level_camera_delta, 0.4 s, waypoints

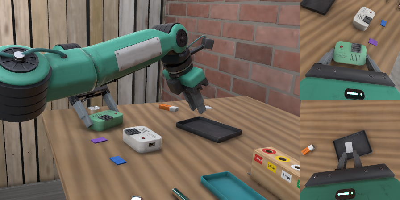R 135 248 860, 43 85 29, 55 1 -84, 21. L -118 299 890, 54 74 -41, -60 1 -80, 96. Camera 1171, 1 26 96, 100 -4 0

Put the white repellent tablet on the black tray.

R513519502500517500479 L500502500500500500490
